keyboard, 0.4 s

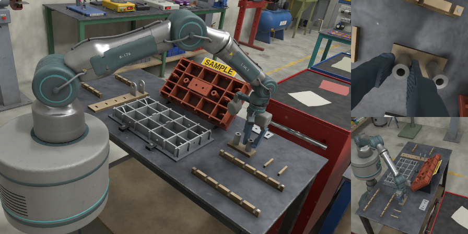R 369 646 1019, 0 100 0, -73 -1 68, 25. Base. Camera 692, 6 49 87, 99 -12 0

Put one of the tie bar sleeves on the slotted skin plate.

> a6 r52 x25
